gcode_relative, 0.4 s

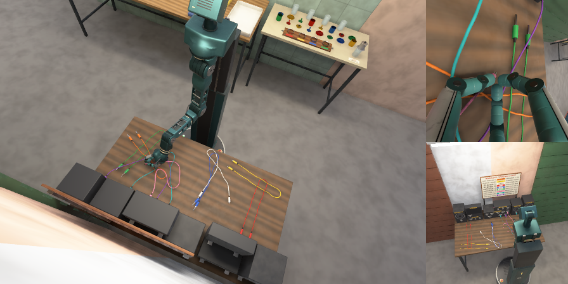R 473 -158 36, 38 -62 -69, -55 -75 36, 5, tips 0 -12 151, 9 5 150, -9 5 150. Base. Camera 870 305 1374, -47 -10 -88, -39 91 11

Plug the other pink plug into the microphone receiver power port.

G91 G1 X3.1 Y-4.8 Z-13.2 A0.0 B0.0 C0.0 S13.4
M100 (index) 0.1 0.9 0.1
M100 (middle) -1.1 0.9 0.1
